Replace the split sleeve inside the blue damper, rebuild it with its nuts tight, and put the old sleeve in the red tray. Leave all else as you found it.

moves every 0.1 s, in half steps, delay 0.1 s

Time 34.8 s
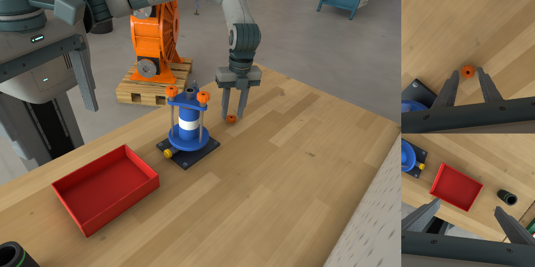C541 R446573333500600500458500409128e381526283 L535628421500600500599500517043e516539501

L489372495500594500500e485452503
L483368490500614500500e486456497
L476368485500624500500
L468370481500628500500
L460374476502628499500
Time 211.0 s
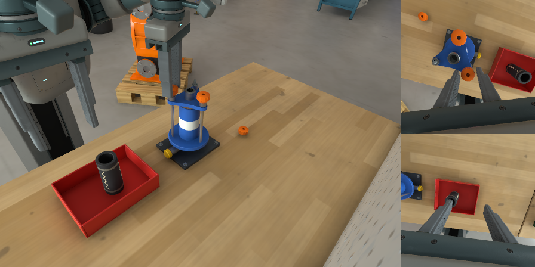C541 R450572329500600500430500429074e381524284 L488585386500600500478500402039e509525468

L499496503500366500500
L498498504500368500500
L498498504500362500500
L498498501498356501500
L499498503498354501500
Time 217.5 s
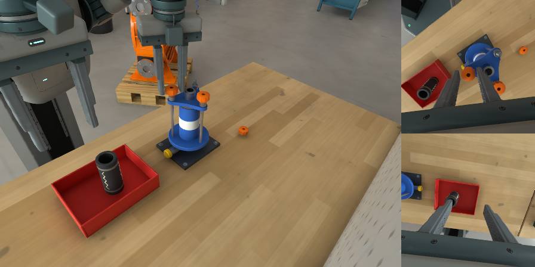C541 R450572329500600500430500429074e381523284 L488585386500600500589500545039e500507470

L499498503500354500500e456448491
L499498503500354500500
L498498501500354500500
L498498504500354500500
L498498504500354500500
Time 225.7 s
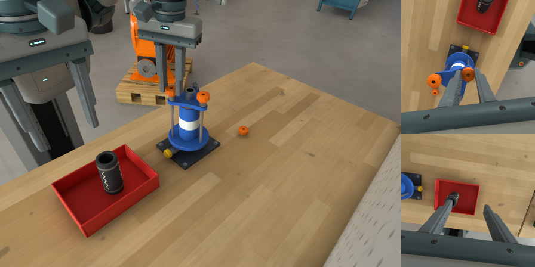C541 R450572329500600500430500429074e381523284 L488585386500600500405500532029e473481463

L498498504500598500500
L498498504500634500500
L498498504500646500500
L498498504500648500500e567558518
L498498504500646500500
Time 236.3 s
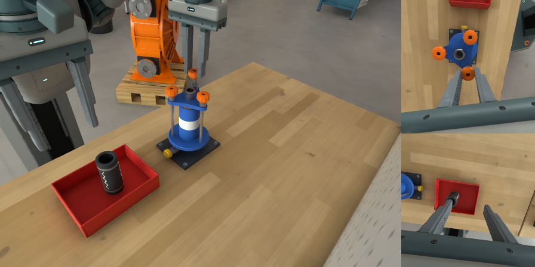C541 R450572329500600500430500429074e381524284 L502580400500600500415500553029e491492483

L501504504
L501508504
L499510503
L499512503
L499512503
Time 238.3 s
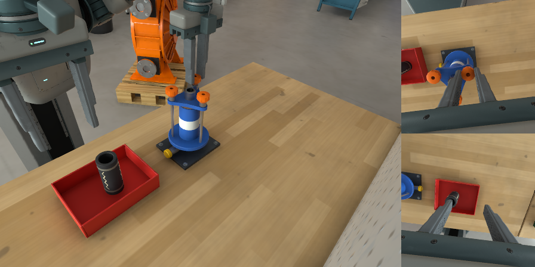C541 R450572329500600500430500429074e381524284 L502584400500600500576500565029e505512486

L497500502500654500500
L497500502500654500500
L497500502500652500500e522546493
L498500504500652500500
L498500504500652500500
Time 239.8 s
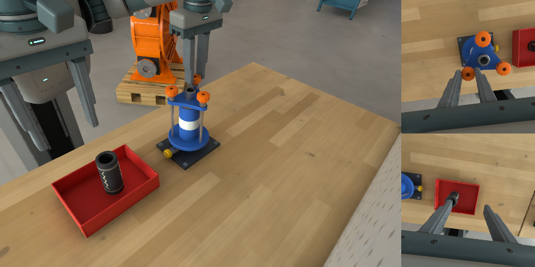C541 R450572329500600500430500429074e381523284 L502584401500600500428500431040e515535483

hold
L499498503499498498500e498492501
L497498502499460498500e488462508
L497498502500412500500e482446509
L498496504500370500500
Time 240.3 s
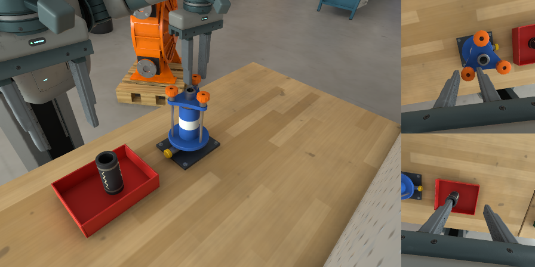C541 R450572329500600500430500429074e381523284 L502585401500600500432500427039e514532484

L499496503498354501500e483454507
L499496503498350501500
L501498502498350501500
L499498503498354501500
L498498501500362500500
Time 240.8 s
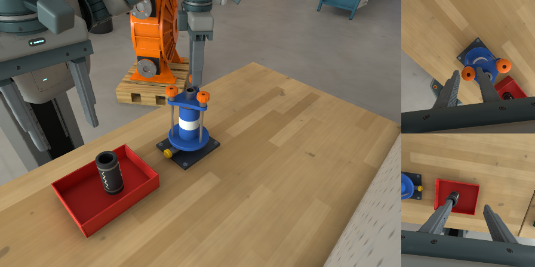C541 R450572329500600500430500429074e381523284 L502584401500600500530500405039e510521486

L497496502500366500500
L497498502500362500500
L499498503500354500500
L499498503498350501500e476458500
L499498503498348501500
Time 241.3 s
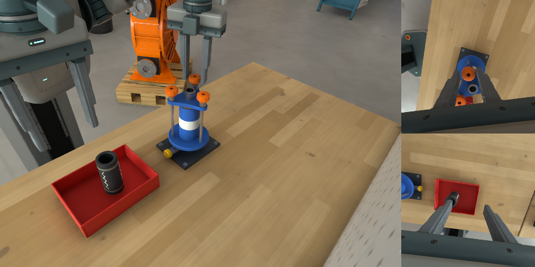C541 R450572329500600500430500429074e381523284 L502584401500600501597500477039e507514486

L498496501500348500500
L497498502500350500500e467450491
L498498501500350500500
L499498503500348500500
L499498503500348500500e458448485
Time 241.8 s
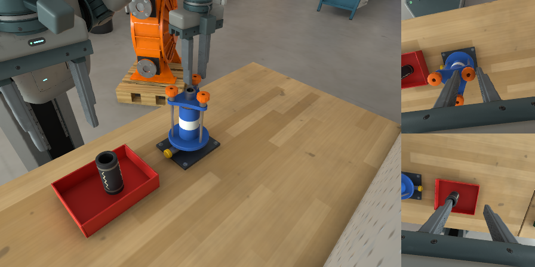C541 R450572329500600500430500429074e381523284 L502584400500600500564500577039e500503485

L499498503500348500500
L498498504500348500500
L497498502500348500500
L498498504500350500500e444446470
L499498503500366500500e451456470
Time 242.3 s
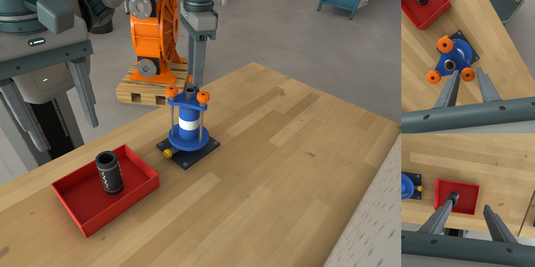C541 R450572329500600500430500429074e381524284 L502584400500600500459500591039e490492482

L499498503500400500500e473478482
L499498503500438500461e498498494
L501498504500470500500
L501498504
hold
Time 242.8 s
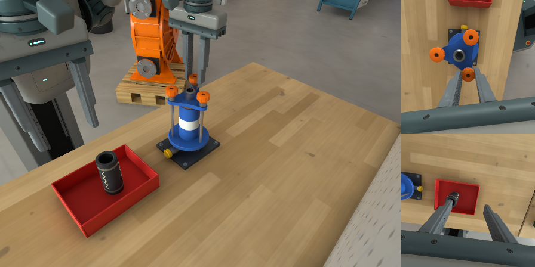C541 R450572329500600500430500429074e381523284 L502584400500600500415500553029e484486479

L499498506500524500500
L499498506500570500500
L499498506500616500500
L499498506500642500500
L499498506499650498500
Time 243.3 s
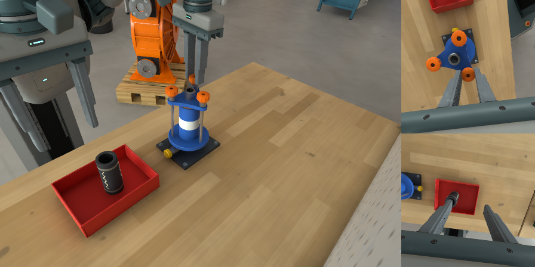C541 R450572329500600500430500429074e381523284 L502584400500600500443500582029e488490481

L501498504499652498500
L499498503499652498500e547558509
L499498503499652498500
L501498502499652498500
L501498502500652500500e537556504
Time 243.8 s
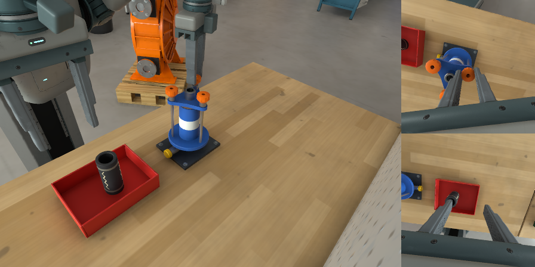C541 R450572329500600500430500429074e381523284 L502584401500600500549500587029e499502485

L501498502500652500500
L500498500500652500500
L500498500499652498500e529550500
L498498501499652498500
L497498499497652499500
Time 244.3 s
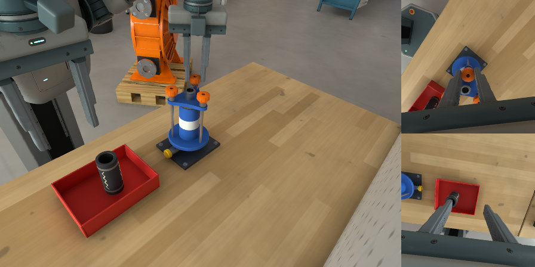C541 R450572329500600500430500429074e381524284 L502584401500600501600500495029e506513486

L497498499500652500500e523548494
L497498499500652500500
L496498501500652500500e518542495
L496498501498652501500
L496498501498652501500
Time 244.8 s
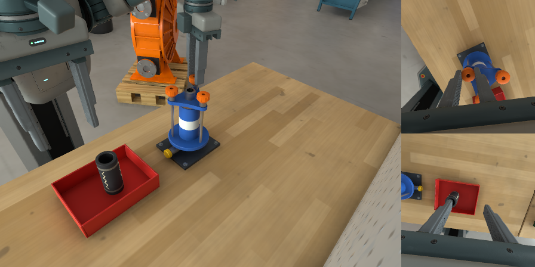C541 R450572329500600500430500429074e381524284 L503584401500600500539500408029e511523485

L494498502500652500500e515540490
L495498503500652500500
L495498503500652500500
L495498503500650500500e512540489
L496498505500630500500
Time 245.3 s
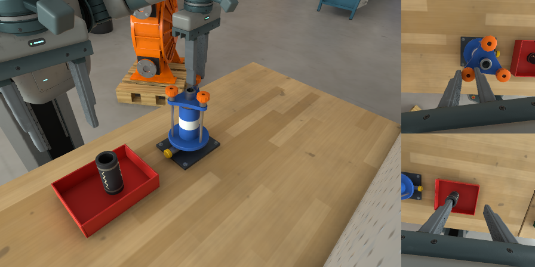C541 R450572329500600500430500429074e381524284 L502584400500600500435500424029e514531484

L496498505500584500500
hold
hold
hold
hold
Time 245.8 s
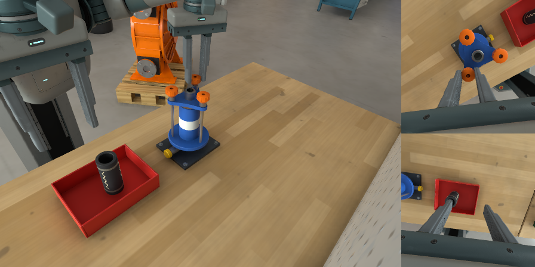C541 R450572329500600500430500429074e381524284 L502584400500600500407500463029e515535483

L498498504500500500500
hold
hold
hold
L499498503500500500500
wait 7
L499498503500500500510
hold
hold
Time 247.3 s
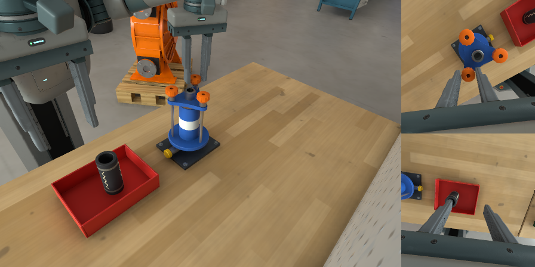C541 R450572329500600500430500429074e381524284 L502584400500600500407500463039e515535482

hold
L497498502500498500500
L498498504500466500500e492470506
L496498505500420500500e486454512
L497498507500378500500
L496498505498358501500e485458510
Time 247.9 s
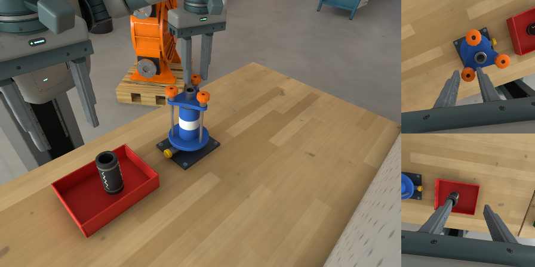C541 R450572329500600500430500429074e381523284 L502584400500600500420501440039e514531483

L498498504498350501500
L499498503498348501500
L499498503500348500500e483462504
L499498503500348500500
L498496501500354500500
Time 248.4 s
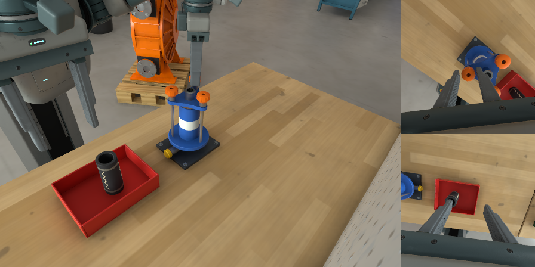C541 R450572329500600500430500429074e381524284 L502585400500600500516500401039e511523485

L498498501498362501500
L498498504498366501500
L499498503498362501500
L498498504500356500500
L498498501500352500500
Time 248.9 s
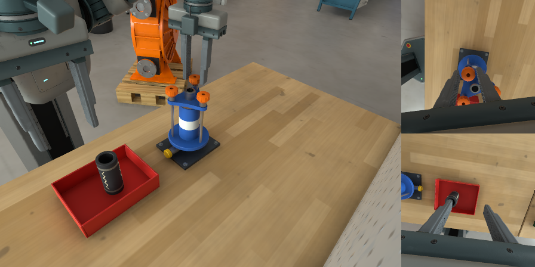C541 R450572329500600500430500429074e381524284 L502584400500600500593500463039e507515486

L498498501500350500500e472452495
L497498502500348500500
L499498503500348500500
L498498504500348500500
L499498503500348500500e462450490
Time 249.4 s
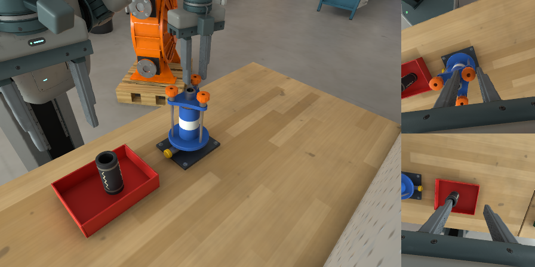C541 R450572329500600500430500429074e381524284 L502584400500600500574500567039e501505485

L498498501500348500500
L498498501500348500500
L498498501500350500500e451446477
L499498503500360500500
L499498503500392500500e470468484
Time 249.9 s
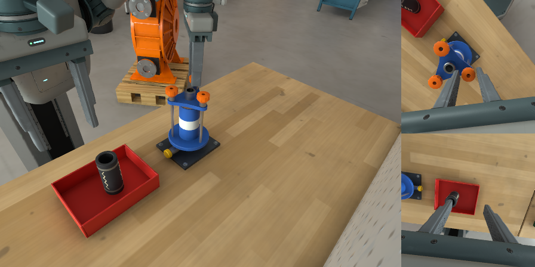C541 R450572329500600500430500429074e381524284 L502584400500600500473500596039e492494482

L498498504500430500461
L498498504500466500500
hold
hold
L501500504500514500500
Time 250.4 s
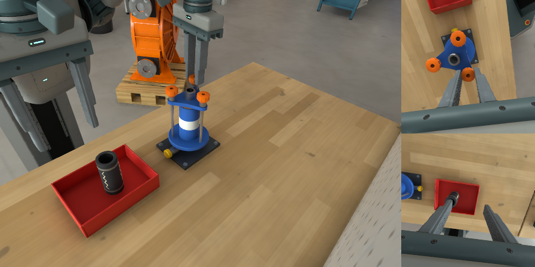C541 R450572329500600500430500429074e381524284 L502584400500600500436500577029e487489480

L501500504500558500500
L501500504499606498500
L501500504499638498500
L501500504499650498500
L499500503499652498500
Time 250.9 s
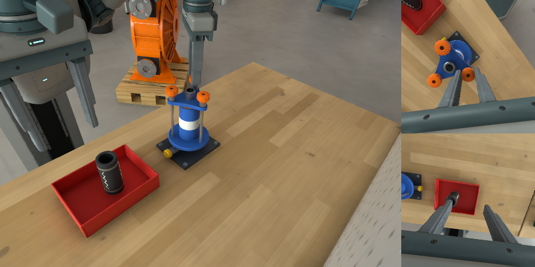C541 R450572329500600500430500429074e381524284 L502584400500600500490500599029e493495483

L501500502499652498500e544558509
L501500502500652500500
L501498502500652500500
L500498500498654501500e536554503
L500498500498654501500
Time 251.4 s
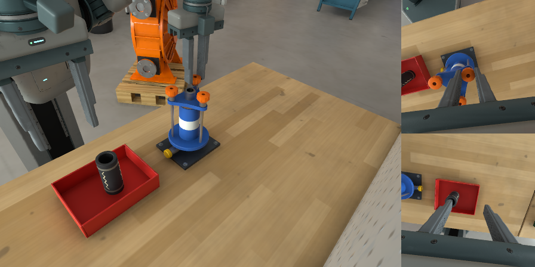C541 R450572329500600500430500429074e381524284 L502584401500600501585499553029e502507485

L500498500498654501500
L497498499498652501500e528552498
L497498499498652501500
L497498499500652500500
L497498499500654500500e522548493
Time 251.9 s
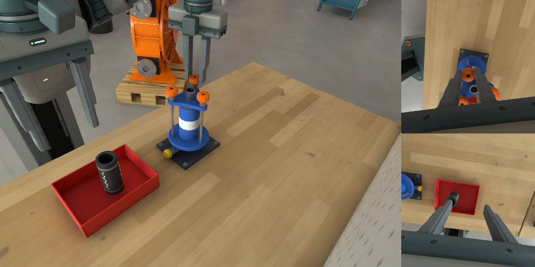C541 R450572329500600500430500429074e381524284 L502584401500600500585500448029e508517486

L496498501500654500500
L496498501500654500500
L496498501500652500500e517544493
L494498502500652500500
L495498503500652500500e513538491
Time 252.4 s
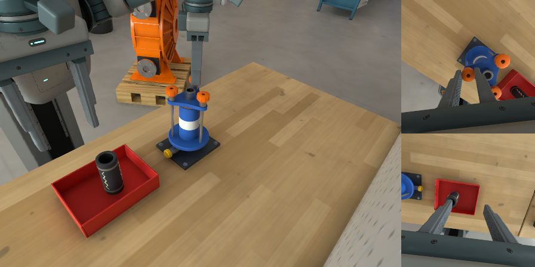C541 R450572329500600500430500429074e381524284 L503585400501600500490500400029e512526485

L495498503500650500500
L495498503500640500500
L496498505500610500500
L496498505500574500510e504516492
L496498505500538500500
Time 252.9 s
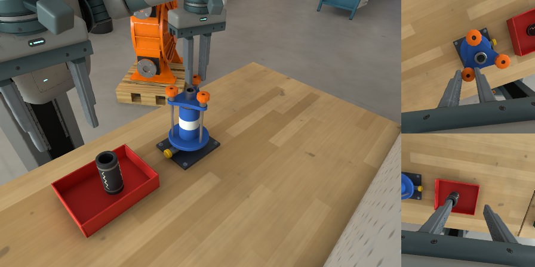C541 R450572329500600500430500429074e381524284 L502585400500600500412500452029e515534483

L496498505500516500500
hold
L499500503500490500500
L501500502500448500500
L499498503500400500500
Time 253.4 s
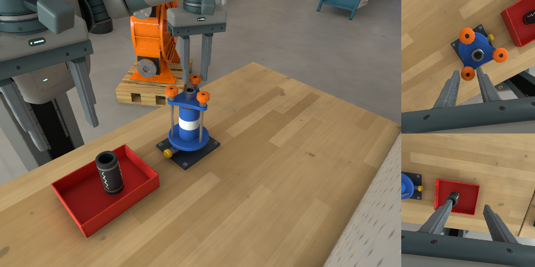C541 R450572329500600500430500429074e381524284 L502585401500600500409500460039e515534483

L498496501500366500500e491470504
L497496502498354501500
L498498501498352501500e487462506
L499498503498352501500
L499498503500350500500
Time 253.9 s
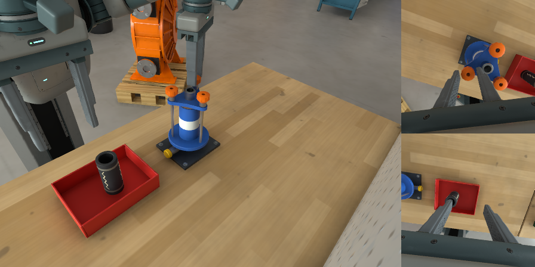C541 R450572329500600500430500429074e381524284 L502585400500600500481500402039e513529484

L498498504500350500500e485464503
L497498502498350501500
L498498501498352501500e481458503
L499498503498352501500
L499498503500352500500
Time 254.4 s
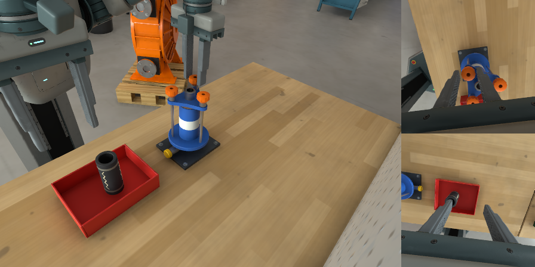C541 R450572329500600500430500429074e381524284 L502585400500600500579500438039e509520486

L499498503500350500500e477458498
L498498501500350500500
L499498503500350500500e472452497
L497498502498352501500
L498498504500352500500
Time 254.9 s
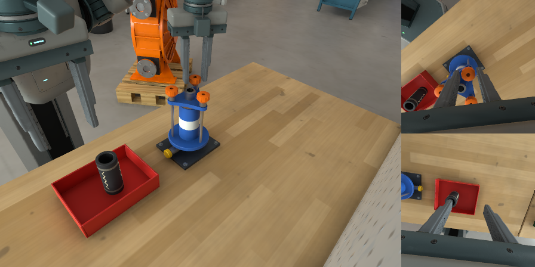C541 R450572329500600500430500429074e381524284 L502585400500600501591500542039e504510485

L498498504500352500500e467452491
L499498503500352500500
L498498501499352498500
L498498501500350500500e457448483
L499498503500350500500
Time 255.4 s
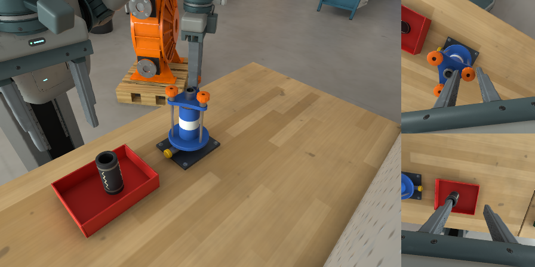C541 R450572329500600500430500429074e381524284 L502585400500600500505500600039e497500484

L499498503500350500500
L499498503500352500500
L498498504500352500500e442448467
L499498503500362500500
L499498503500404500500
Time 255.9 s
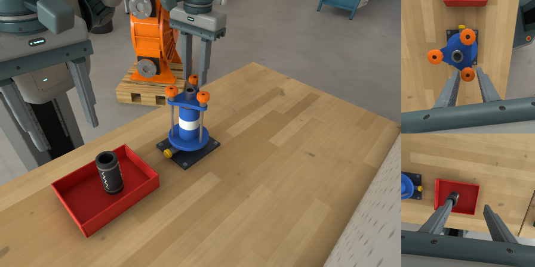C541 R450572329500600500430500429074e381524284 L502585400500600500413500550039e486488480

hold
L499498503500486500500
hold
hold
L498498504500500500461
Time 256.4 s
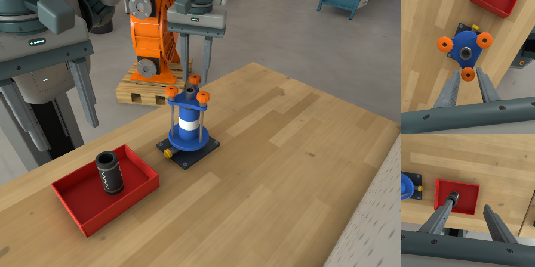C541 R450572329500600500430500429074e381524284 L502585400500600500402500520039e480484476

hold
hold
hold
L498498504500512500500
L496498505500556500500
L496498505500602500500
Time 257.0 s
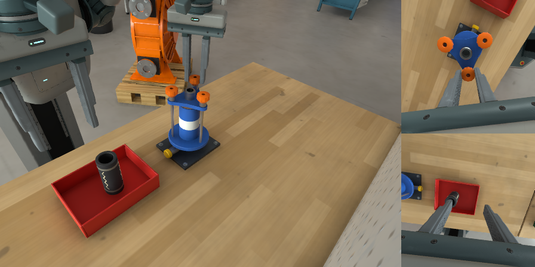C541 R450572329500600500430500429074e381524284 L502585400500600500402500521030e480483476

L496498505500636500500
L496498505500648500500
L498498504500652500500
L498498504498654501500e557560520
L498498504498654501500
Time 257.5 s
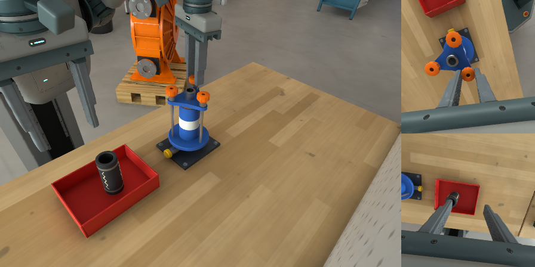C541 R450572329500600500430500429074e381524284 L502585400501600501455500589030e491493482

L498498504498652501500
L498498504500652500500
L498498504500652500500e542560505
L497498502500652500500
L497498502500652500500
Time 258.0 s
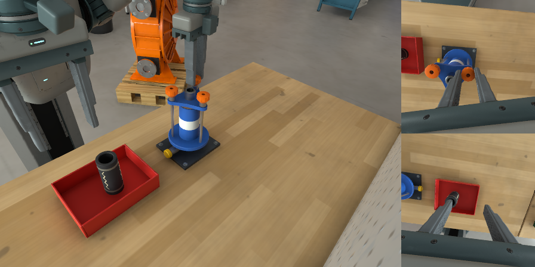C541 R450572329500600500430500429074e381524284 L502585401501600500561500579030e501505485

L497498502500650500500e531552499
L497498502500652500500
L497498502500652500500
L497498502500652500500e525548495
L497498502500652500500
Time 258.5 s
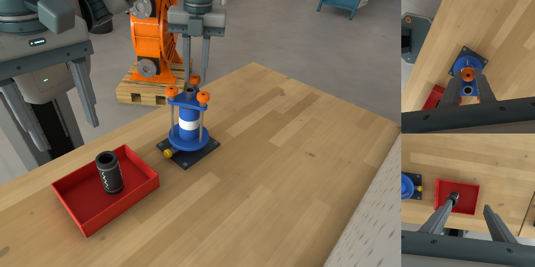C541 R450572329500600500430500429074e381524284 L502585401500600500598500480030e507516486

L497498502500652500500
L497498502500652500500e519544492
L497498502500652500500
L497498502499652498500
L495498503499644498500e513538491
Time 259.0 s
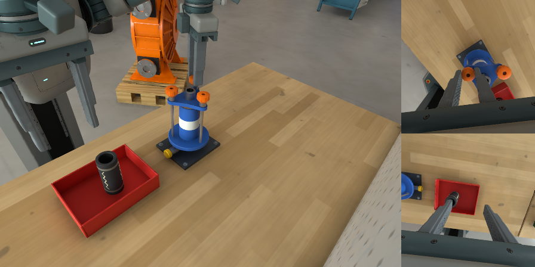C541 R450572329500600500430500429074e381524284 L502585400500600500525500403030e511525485

L495498503499612498500
L496498505500574500510
L496498505500538500500
hold
hold
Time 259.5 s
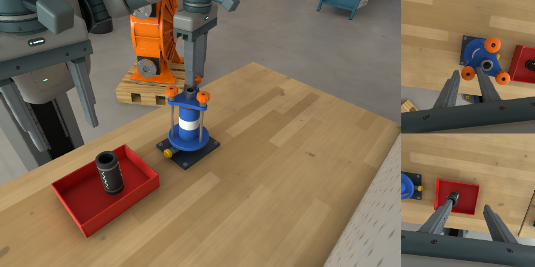C541 R450572329500600500430500429074e381524284 L502585401500600500452500412040e513530484

L500500500500488500500
L498498501500446500500
L498498501500398500500e492476503
L498498504498364501500
L499498503498352501500e484460506
